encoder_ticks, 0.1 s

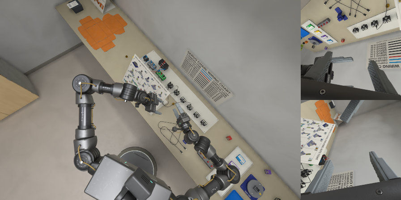R joints 63 43 -67 126 -15 -34 -7, 569 -49 1310, 66 74 -13, 15 5 99, 72. L joints 107 35 -91 116 -50 5 -71, 522 46 1314, 22 -63 -74, 94 34 0, 72. Torso joints 929. Base. Camera 212 30 2284, 32 9 -94, 45 -89 6
2765,2532,1281,3483,1881,1660,1970,72,3268,2441,1008,3364,1478,2110,1239,72,929,0,0,2048

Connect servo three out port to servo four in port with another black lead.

2765,2532,1281,3484,1881,1658,1970,72,3268,2442,1009,3366,1478,2109,1239,72,929,-5,0,1966
